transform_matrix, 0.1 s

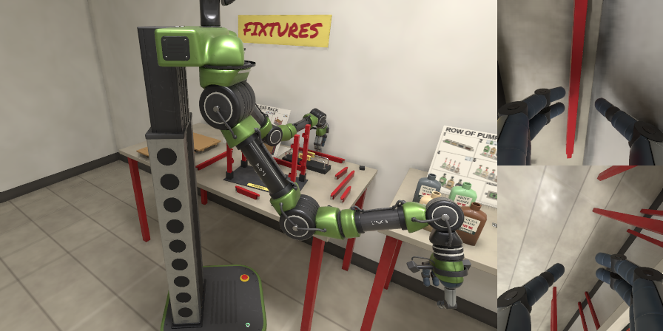R 616 -489 852, 21 20 -96, 12 97 22, 40, tips 0 -30 146, 12 28 146, -12 28 147. L 636 611 809, 10 12 -99, 65 75 16, 38, tips 0 28 145, 12 -27 147, -12 -27 147. Base. Camera 84 -993 1477, 6 90 -44, 100 -7 1
right matrix: -0.972 0.116 0.206 0.616 0.157 0.968 0.196 -0.489 -0.177 0.223 -0.959 0.852; gripper: 0.040; thumb: 0.000 -0.030 0.146; index: 0.012 0.028 0.146; middle: -0.012 0.028 0.147
left matrix: -0.755 0.648 0.100 0.636 0.656 0.745 0.120 0.611 0.003 0.156 -0.988 0.809; gripper: 0.038; thumb: 0.000 0.028 0.145; index: 0.012 -0.027 0.147; middle: -0.012 -0.027 0.147
base: 0.000 0.000 0.000

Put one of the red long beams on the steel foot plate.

right matrix: -0.972 0.116 0.206 0.616 0.157 0.968 0.195 -0.489 -0.176 0.222 -0.959 0.852; thumb: 0.000 -0.029 0.146
left matrix: -0.755 0.649 0.099 0.636 0.656 0.746 0.116 0.612 0.002 0.153 -0.988 0.805; gripper: 0.039; thumb: 0.000 0.029 0.145
